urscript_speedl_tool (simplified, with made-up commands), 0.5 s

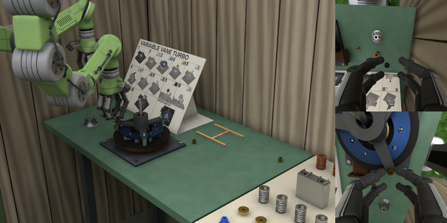R -213 672 1531, 0 100 0, -65 0 -76, 20, tips 19 -18 147, 18 18 147, -18 18 146, -18 -18 147. L -326 588 1767, 0 100 0, -64 0 77, 29, tips 19 23 147, 18 -22 147, -18 -23 146, -18 23 147. Base. Camera 773, -1 40 92, 100 3 0

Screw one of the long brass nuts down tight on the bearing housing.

right: speedl(in_tool([0.017, 0.030, 0.000, 0.00, 0.00, -2.07]), a=5)
right: rq_move(215)
right: set_thumb([0.000, 0.000, 0.000])
right: set_index([0.000, 0.000, 0.000])
right: set_middle([0.000, 0.000, 0.000])
right: set_ring([0.000, 0.000, 0.000])
left: speedl(in_tool([0.000, 0.000, 0.000, 0.00, 0.00, 0.00]), a=5)
left: rq_move(197)
left: set_thumb([0.000, 0.000, 0.000])
left: set_index([0.000, 0.000, 0.000])
left: set_middle([0.000, 0.000, 0.000])
left: set_ring([0.000, 0.000, 0.000])
set_base([0.000, 0.000, 0.000])
